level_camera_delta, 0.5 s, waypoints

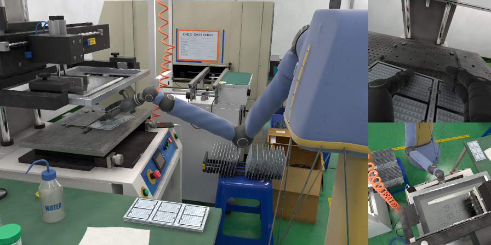R -390 533 1712, -87 46 19, 15 -11 98, 71, tips 0 -48 177, 15 46 178, -15 46 178. Camera 1413, 0 32 95, 100 -1 0

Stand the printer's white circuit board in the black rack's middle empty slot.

R506502499501500499501t500499500i500500500m500501500
